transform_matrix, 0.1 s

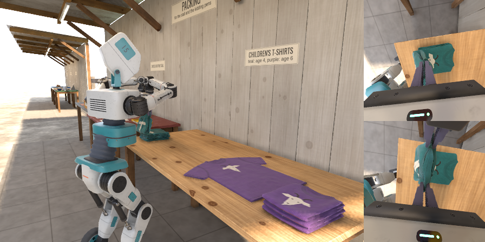R 437 96 221, 3 7 -100, 94 -35 0, 7. L 483 218 221, -3 -7 -100, 94 -35 0, 7. Base. Camera -883 -1317 506, 76 63 -18, 64 -77 0
right matrix: 0.346 0.938 0.032 0.437 0.935 -0.347 0.072 0.096 0.079 0.005 -0.997 0.221; gripper: 0.007
left matrix: 0.352 0.935 -0.027 0.483 0.933 -0.353 -0.071 0.218 -0.076 0.000 -0.997 0.221; gripper: 0.007
base: 0.000 0.000 0.000

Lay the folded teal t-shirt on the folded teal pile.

right matrix: 0.345 0.938 0.032 0.453 0.935 -0.347 0.074 0.090 0.081 0.005 -0.997 0.209; gripper: 0.005
left matrix: 0.350 0.936 -0.025 0.499 0.934 -0.351 -0.071 0.212 -0.075 0.002 -0.997 0.209; gripper: 0.004
